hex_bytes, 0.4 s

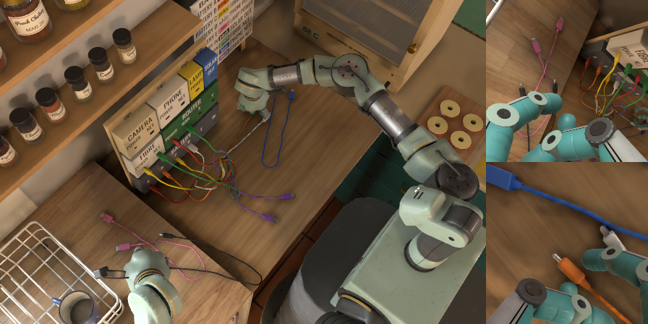R 75 1313 864, 11 95 28, -34 31 -89, 33, tips 0 28 102, 23 11 143, -17 11 145. L -198 1035 289, -28 77 58, -34 -64 69, 20, tips 0 -27 100, 12 -7 146, -11 -7 146. Base. Camera 1333, 2 89 45, 100 -2 0

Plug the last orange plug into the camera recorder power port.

8027FC7F7800800800CC680080080078777F802800800800800800800800800800DB08007F280C800800800800800800800800800
